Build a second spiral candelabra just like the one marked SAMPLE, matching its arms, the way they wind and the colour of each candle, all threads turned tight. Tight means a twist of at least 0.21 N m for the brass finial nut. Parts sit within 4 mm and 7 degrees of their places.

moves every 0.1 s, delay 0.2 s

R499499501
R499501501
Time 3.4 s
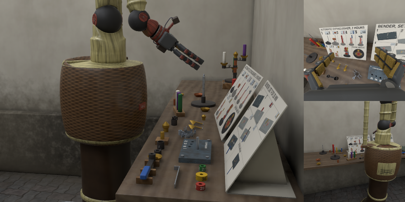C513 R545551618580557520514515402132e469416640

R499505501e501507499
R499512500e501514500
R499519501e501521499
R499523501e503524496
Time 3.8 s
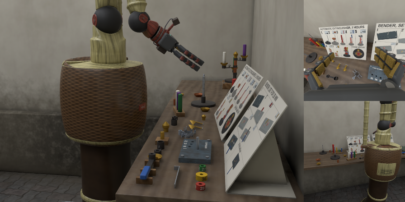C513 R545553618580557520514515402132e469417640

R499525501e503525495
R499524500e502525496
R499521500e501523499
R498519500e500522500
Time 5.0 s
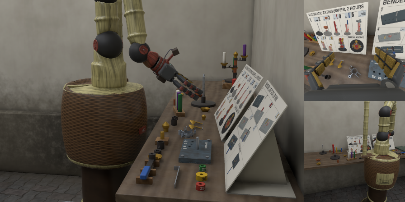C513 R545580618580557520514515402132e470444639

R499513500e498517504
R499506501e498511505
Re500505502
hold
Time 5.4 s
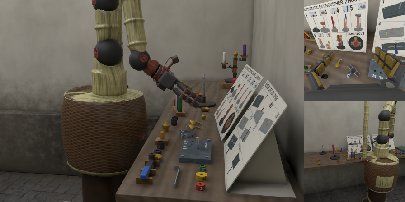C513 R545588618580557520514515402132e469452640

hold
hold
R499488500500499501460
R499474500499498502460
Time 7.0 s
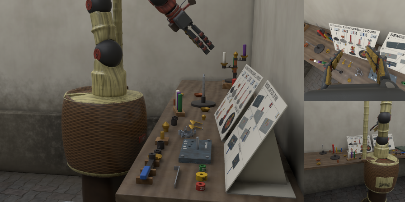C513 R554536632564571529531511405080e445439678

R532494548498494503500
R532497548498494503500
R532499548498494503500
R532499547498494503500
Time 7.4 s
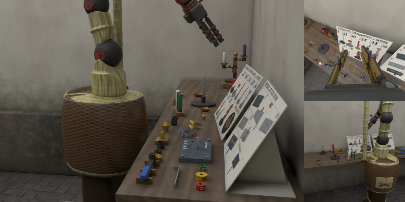C513 R568531651558576531537509408044e443438677

R532499547498494504500
R533499547498494504500
R533499548498494503500
R532499548498494503500
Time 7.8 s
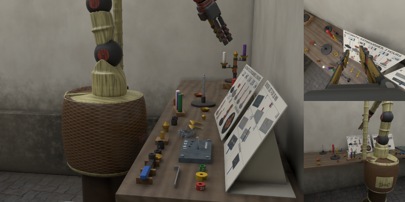C513 R582531671550581532544507411035e450438672

R532499548497494503500
R532499547497494503500
R532500547497494503500
R532501547498493503500
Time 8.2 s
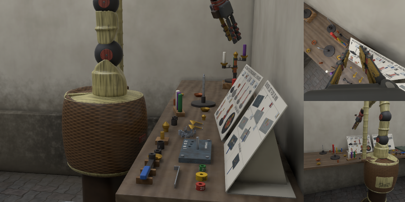C513 R596531691543585531551506414035e465438671

R532504547498493503500
R532509546497493503500
R530518543497494503500
R527528540497494503500
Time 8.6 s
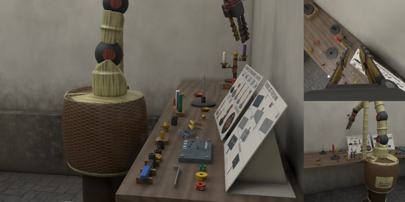C513 R608532708536588531557505418035e483442675

R522538533497495503500
R516546526496496503500
R510552517496497503500
R505555509497496503500
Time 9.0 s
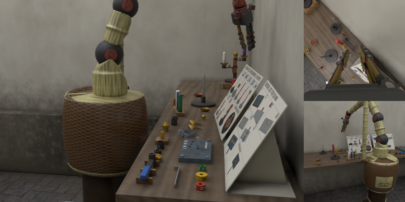C513 R621546727528592527564504424035e501450683

R501557503497495502500
R498558500496495502500
R497558499496495503500
R497558499495495503500
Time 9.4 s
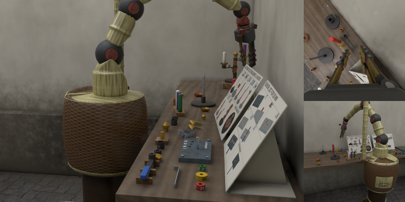C513 R624566731522594524568503427035e514459689

R498558498495495503500
R498556499496495503500
R498553499496496503500
R498547500496496502500
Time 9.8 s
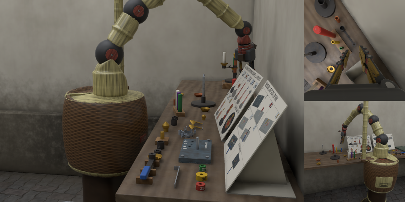C513 R624594731515597518574501432035e525469693

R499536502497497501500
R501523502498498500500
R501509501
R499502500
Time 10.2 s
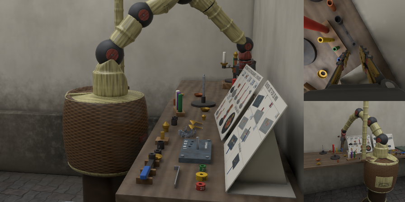C513 R624611731511598514577501436035e534480696

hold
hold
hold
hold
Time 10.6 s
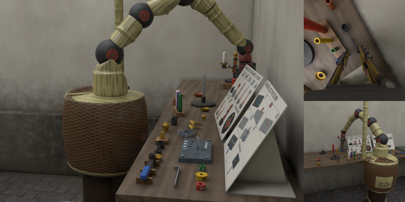C513 R624614731511598514577500437035e536483697

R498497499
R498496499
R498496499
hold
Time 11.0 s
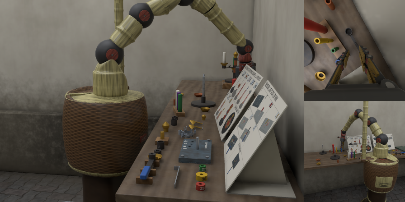C513 R624614731511598514577500437035e536482697

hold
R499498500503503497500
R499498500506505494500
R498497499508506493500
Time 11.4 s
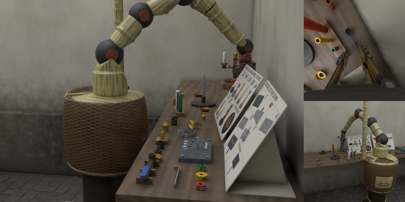C513 R624614731511598514577500437035e535482697

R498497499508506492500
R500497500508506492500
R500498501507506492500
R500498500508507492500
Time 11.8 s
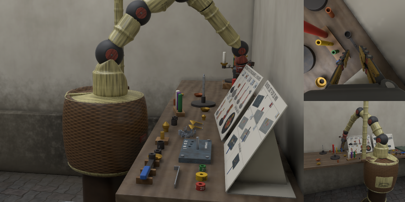C513 R624614731523595523571499430035e532479694

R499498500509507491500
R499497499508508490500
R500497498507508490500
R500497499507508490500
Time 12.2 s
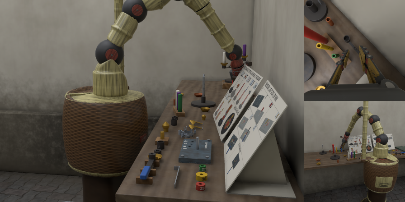C513 R625614732536588530564500423035e529477692

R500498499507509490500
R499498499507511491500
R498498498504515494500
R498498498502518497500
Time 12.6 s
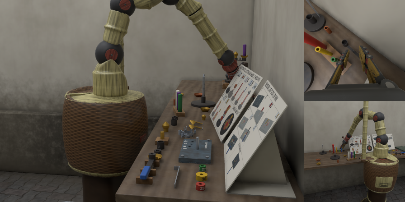C513 R626613731552579532554499416035e520482690

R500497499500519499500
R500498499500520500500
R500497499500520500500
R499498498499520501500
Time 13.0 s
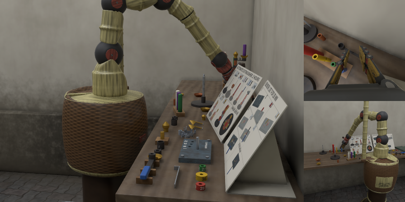C513 R626613731561577520531500405035e512487691

R499497498499519501500
R499498499499519502500
R499498498500519503500
R499498498500519504500
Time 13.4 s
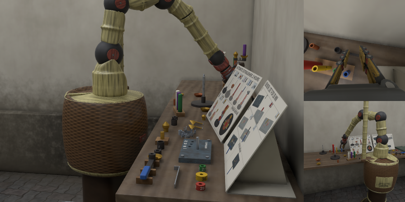C513 R626613730563578502503500400035e512486697

R499498498501519505500
R498498499501519505500
R498498498501519505500
R498498498501519505500
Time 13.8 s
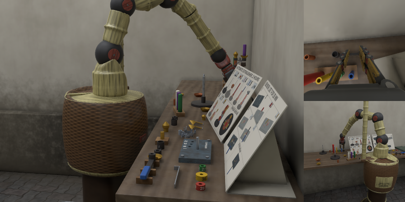C513 R626613729557581488479500402035e517485704

R499498498502519504500
R499498499502519504500
R498498498502518504500
R498497498503518504500
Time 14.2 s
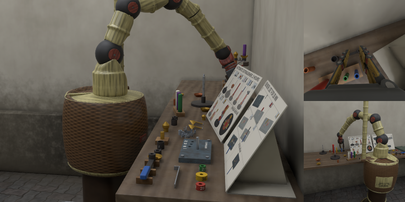C513 R626613729546585476453500412035e522487708

R498498498503519503500
R499497498503519503500
R499499498504519503500
R499498499504518503500
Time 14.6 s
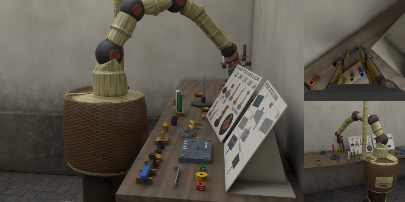C513 R625613728532589468429500430035e526490711

R498498499503516502500
R498498499503514502500
R498498499503512501500
R499497499503511501500
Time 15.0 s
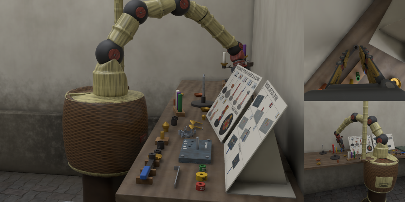C513 R625613728520592466414500449035e530494711

R498498499503511501500
R499498499502510501500
R499498499501506501500
hold
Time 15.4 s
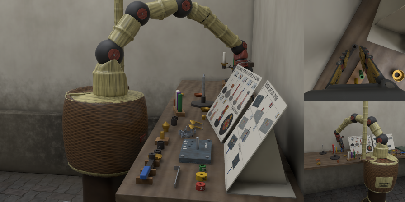C513 R625613728514593467407500462035e533496711

hold
hold
hold
hold
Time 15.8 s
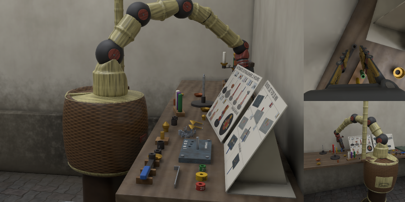C513 R625613728511594467406499467035e534497711

R499506495
R500514490
R501519488
R501518490501499499500
R500517493
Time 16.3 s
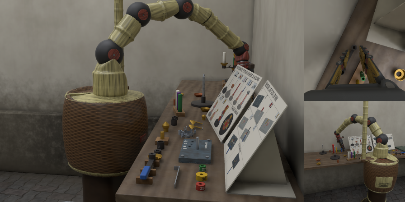C513 R625616726511594467406499467035e535498710

R499513495
R499506497
hold
hold
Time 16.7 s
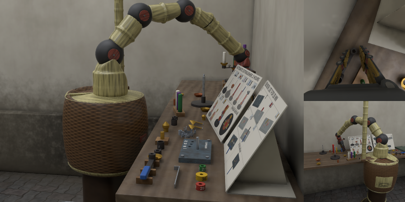C513 R626624723512594468406500466035e537502709

R499497500500500500464
hold
hold
hold
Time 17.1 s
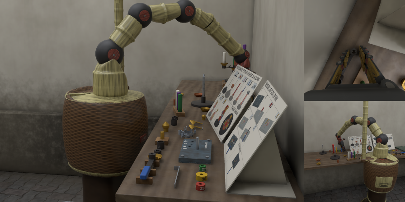C513 R626625723512594468406500466035e537502709

hold
hold
hold
hold
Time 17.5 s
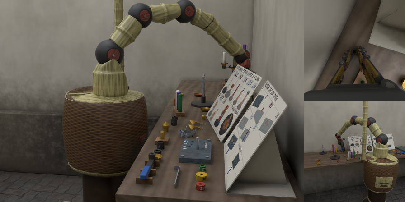C513 R627625723512594468406500466024e537502709

hold
hold
R498487500
R498475500
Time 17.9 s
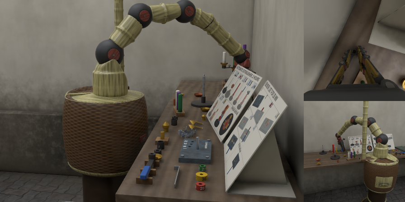C513 R626625723512594468406500466023e537502709

R496460504500499500500
R491453507500499500500
R489446510500498500500
R488445511500498500500
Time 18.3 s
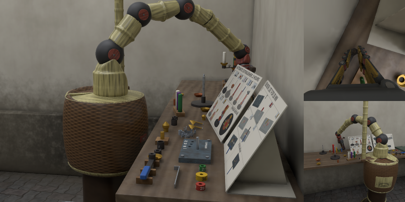C513 R626617724512594468406500466023e535497709

R487445511500498500500
R488445512500498501500
R487444512500498501500
R486445513
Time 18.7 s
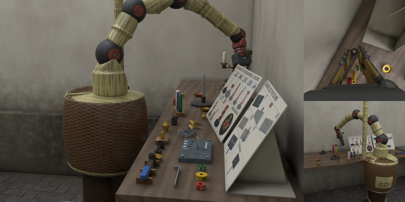C513 R621595728514594468407501463023e526484708

R484446515500498500500
R481448517500498500500
R477452522500498500500
R473457526500498501500e485492509
